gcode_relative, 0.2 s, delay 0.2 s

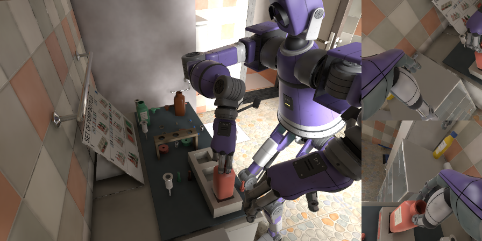R 464 178 1015, 1 -1 -100, 62 78 0, 27, tips 15 24 124, 24 65 125, 6 66 125, -10 43 56. L 492 393 1124, 0 0 -100, -89 46 0, 96, tips 15 12 123, 21 -106 124, 4 -106 125, -13 -107 122. Base. Camera 744 548 1497, -30 -76 -57, -92 40 -5

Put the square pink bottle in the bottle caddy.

T1 G91 G1 X-0.1 Y0.2 Z-5.1 A0.0 B0.0 C0.0 S11.9
